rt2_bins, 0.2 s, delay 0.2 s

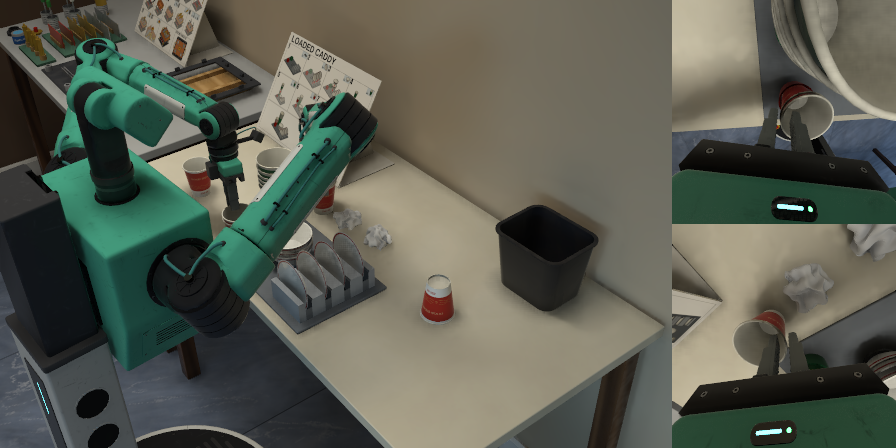R 613 127 88, 6 11 -99, -50 -86 -12, 14. L 395 196 113, -4 -12 -99, -25 -96 13, 18. Camera -394 -1207 1191, 50 64 -59, 77 -64 -5

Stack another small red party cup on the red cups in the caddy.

0 128 128 129 128 128 128 255 128 128 132 128 128 128 214
